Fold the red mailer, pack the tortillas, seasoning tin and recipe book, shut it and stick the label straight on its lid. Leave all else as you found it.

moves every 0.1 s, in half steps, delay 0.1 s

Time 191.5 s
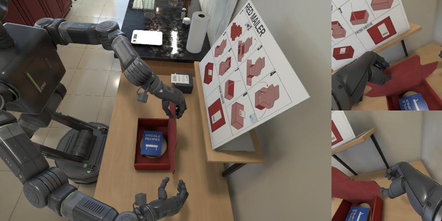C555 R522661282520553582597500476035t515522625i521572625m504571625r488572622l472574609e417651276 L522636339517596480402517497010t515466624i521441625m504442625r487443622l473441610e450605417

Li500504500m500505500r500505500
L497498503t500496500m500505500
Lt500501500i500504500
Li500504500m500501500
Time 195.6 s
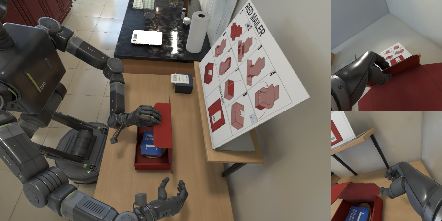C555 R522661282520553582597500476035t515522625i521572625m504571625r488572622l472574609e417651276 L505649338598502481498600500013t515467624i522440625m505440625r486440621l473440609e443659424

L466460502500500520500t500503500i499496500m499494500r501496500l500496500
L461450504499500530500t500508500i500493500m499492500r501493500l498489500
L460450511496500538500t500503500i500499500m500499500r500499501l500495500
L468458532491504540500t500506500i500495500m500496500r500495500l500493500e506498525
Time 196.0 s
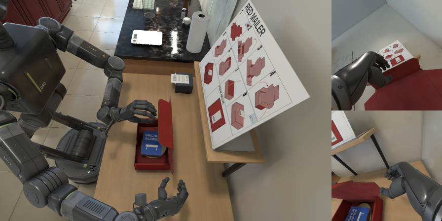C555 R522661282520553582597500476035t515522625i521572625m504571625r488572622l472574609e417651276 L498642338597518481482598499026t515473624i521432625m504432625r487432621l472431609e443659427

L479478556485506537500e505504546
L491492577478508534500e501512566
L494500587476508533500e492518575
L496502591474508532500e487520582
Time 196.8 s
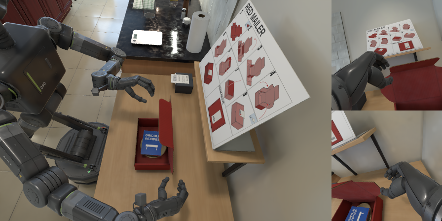C555 R522661282520553582597500476035t515522625i521572625m504571625r488572622l472574609e417651276 L493641366575552460437575479034t515477624i521428625m504429625r487428621l472426609e441663452

L511512577474508532500e474502578
L520516568474510532500e473498574
L527522561474510532500
L538526552474510532500
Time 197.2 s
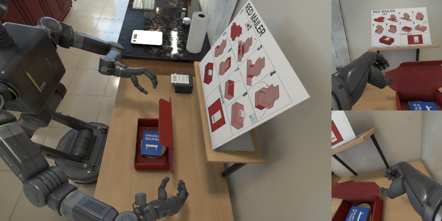C555 R522661282520553582597500476035t515522625i521572625m504571625r488572622l472574609e417651276 L495644379560559446421555472034t515477624i521428625m504429625r487428621l472426609e436664468

L547532547474508532500
L557538539474508534500
L562542532474510532500
L566544528474510532500
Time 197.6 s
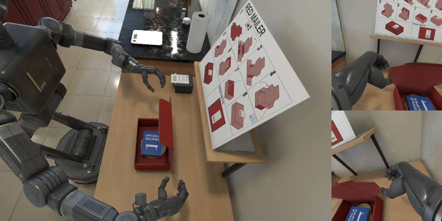C555 R522661282520553582597500476035t515522625i521572625m504571625r488572622l472574609e417651276 L505651387543560432410530469034t515477624i521428625m504429625r487428621l472426609e431663477

L568544524476510533500e506482511
L563540522478508530500e511480505
L553532519480506524500e511482500
L530520511487504514500
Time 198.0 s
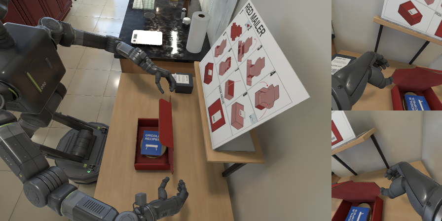C555 R522661282520553582597500476035t515522625i521572625m504571625r488572622l472574609e417651276 L517659391526555420404506473034t515477624i521428625m504429625r487428621l472426609e431660480

L511506505
hold
hold
hold
hold
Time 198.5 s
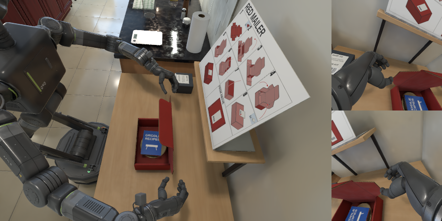C555 R522661282520553582597500476035t515522625i521572625m504571625r488572622l472574609e417651276 L520661392523553418404501474034t515477624i521428625m504429625r487428621l472426609e432659480

hold
Le508476512
Le514452522
Le516438527
Le513438524
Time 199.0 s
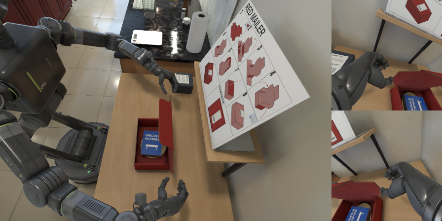C555 R522661282520553582597500476035t515522625i521572625m504571625r488572622l472574609e417651276 L520661392523553418404501474034t515477624i521428625m504429625r487428621l472426609e433655482

Le513440519
Le513440515
Le513442510
Le511442509
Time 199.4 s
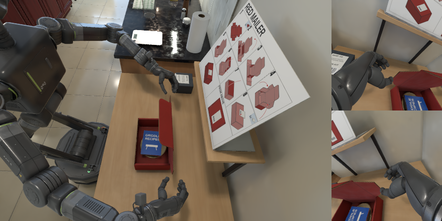C555 R522661282520553582597500476035t515522625i521572625m504571625r488572622l472574609e417651276 L520661392523552418404501474034t515477624i521428625m504429625r487428621l472426609e436643486

Le510444507
Le513442501
Le509450500
hold
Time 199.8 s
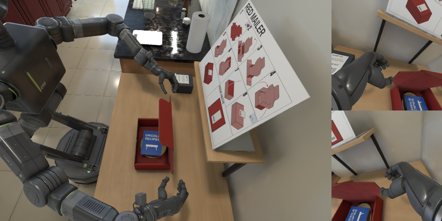C555 R522661282520553582597500476035t515522625i521572625m504571625r488572622l472574609e417651276 L520661392523552418404501474034t515477624i521428625m504429625r487428621l472426609e438632488

hold
hold
hold
hold
R494496524500498500500t500501500r500497500l500497500 L494496480501498503500t500498500i500503500m500502500r500502500l500502500
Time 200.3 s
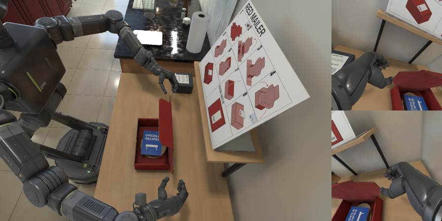C555 R522661282520553582597500476035t515522625i521572625m504571625r488572622l472574609e417651276 L520661392523553418404501474034t515477624i521428625m504429625r487428621l472426609e438629488

R491496544500496500500t500506499i500497500m500499500r500495500l500495500 L491496456t500496500i500501500m500501500r500505500l500505500
R492496562t500503500r500498500l500498500 L491496437t500498500r500501500l500502500e529504456
R494498563t500504500i500495500m500496500r500497500l500497500 L498498437r500503500l500503500
R496498547m500496500 L499496458t500494499i500504500m500502500
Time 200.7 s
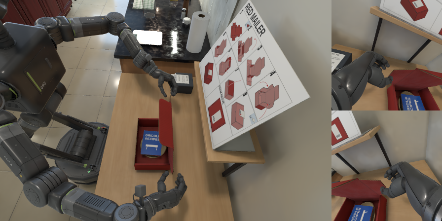C555 R521661289519553583598500478030t515526624i521570625m504571625r488568622l472570609e415654276 L519661385523553418404499473030t515475624i521430625m504430625r487432621l472430609e441629483

Rt500506499i500497499m500499500 Lt500499500i500501500m500501500r500501500
Rt500501500i500499500m500499500 Lt500499500r500501500
Rt500504499i500498500r500496500l500495500 L497498503t500494499i500503499m500502500r500503500l500503500
Rt500508498i500495499m500497499r500495500 Lt500497500i500504500m500504500r500504500l500505500
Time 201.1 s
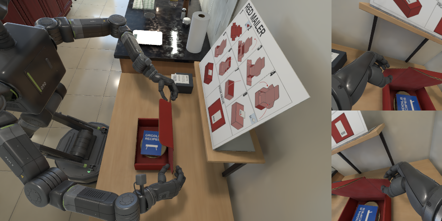C555 R521661294519553583598500478023t515529624i521566625m504568625r488567622l472569609e414657276 L519661379523553419404500473027t515472624i521431625m504431625r487433621l472431609e444630479

Rt500503500i500496500m500496500 Lt500498501r500504500l500505500
Rt500501501i500496501r500495500l501495500 Lt500499501i500502501m500504500r500504500l500505500
Rt499500502i500498501m500497501r500495500l501495500 L499496502i500504500m500504500r500504500l500505500
Rt500502501i500495500m500496501r500495500l500495500 Lt500496500i500504500m500504500r500504500l500505500
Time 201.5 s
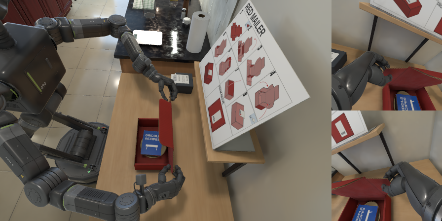C555 R521661294519553583598500478015t515533624i521562625m504564625r488562622l472563609e414657276 L519661379523553419404500473020t515469624i521435625m504435625r487437621l472436609e444630479

Rt500505500i500493499m500495500r500499500l500495500 Lt500496500i500505500m500504500r500504500l500505500
Rt500506500i500494500m500495500l500496500 Lt500496500i500504500m500504500r500504500l500505500
Rt500506500i500495500m500494500l500495500 Lt500496500i500505500m500504500r500504500l500505500
Rt500505500i500495500m500495500l500496500 Lt500496500i500505500m500504500r500499500l500505500
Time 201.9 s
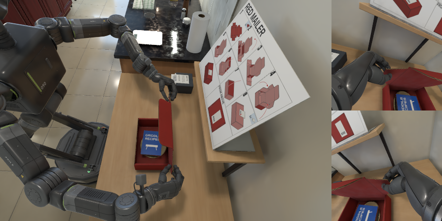C555 R521661294519553583598500478006t515537625i521555625m504559625r488559622l472557609e414657276 L519661379523553419404500473010t515465624i521440625m504440625r487442621l472443609e444630479

Rt500502500m500494500 Lt500496500i500505500m500504500l500503500
Rt500505498i500497499m500499499r500499499l500496500 Lt500499500i500505500m500504500
Rt501513495i500494497m500498498r500498499 Lt500501500i500505500m500502500
Rt502520492i499492496m500497497r500498499 Lt500493498i499503499m500501499l500501500
